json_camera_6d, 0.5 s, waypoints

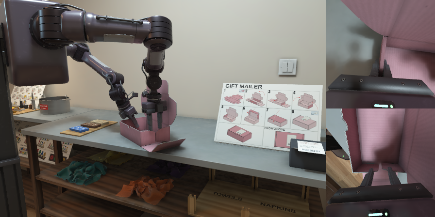R -37 85 1124, 3 98 20, 79 -14 60, 41. L -148 92 1329, 41 81 42, 57 13 -81, 10. Base. Camera 378, -2 -98 -19
{"right": {"position": [-0.037, 0.085, 1.124], "rotation": [-0.616, -0.142, 0.775, 0.787, -0.144, 0.599], "gripper": 0.041}, "left": {"position": [-0.148, 0.092, 1.329], "rotation": [0.713, -0.571, 0.407, 0.569, 0.132, -0.811], "gripper": 0.010}, "base": [0.000, 0.000, 0.000]}

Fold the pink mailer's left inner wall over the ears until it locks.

{"right": {"position": [-0.038, 0.096, 1.124], "rotation": [-0.614, -0.139, 0.777, 0.789, -0.135, 0.600], "gripper": 0.043}, "left": {"position": [-0.147, 0.116, 1.334], "rotation": [0.712, -0.569, 0.412, 0.580, 0.144, -0.802], "gripper": 0.009}, "base": [0.000, 0.000, 0.001]}
